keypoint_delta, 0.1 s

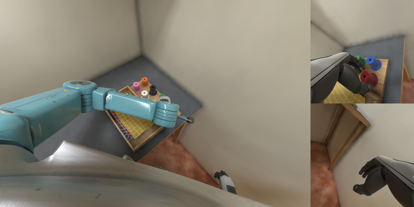R 296 703 -9, 3 100 9, 28 -10 96, 34, tips 15 22 125, 21 71 125, 4 71 126. L 43 522 274, 0 100 0, 4 0 -100, 47, tips 15 -15 125, 22 -78 125, 4 -78 125. Base. Camera 1365, 0 85 53, 100 0 0

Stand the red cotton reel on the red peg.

R500500500501500504499500496t500500500i500500500m500500500 L499482501500500496500500505t500500500i499499500m500499500 B500500500
